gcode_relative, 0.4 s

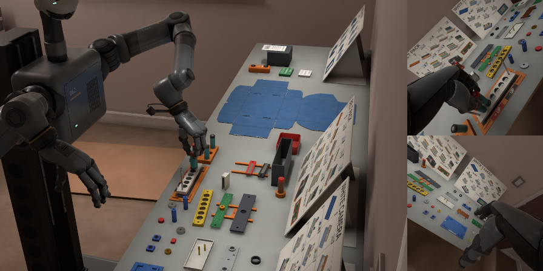R 381 -471 1110, 0 0 -100, 100 0 0, 96, tips 17 -13 122, 29 106 123, 6 107 125, -18 107 121. L 466 48 935, 1 0 -100, -95 31 0, 9, tips 17 -34 123, 25 -62 125, 6 -57 124, -14 -43 56. Base. Camera 983 -1344 1789, -29 83 -47, 95 31 -3

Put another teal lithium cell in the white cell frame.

T2 G91 G1 X-2.2 Y0.9 Z-4.1 A-1.9 B-0.6 C0.0 S0.0
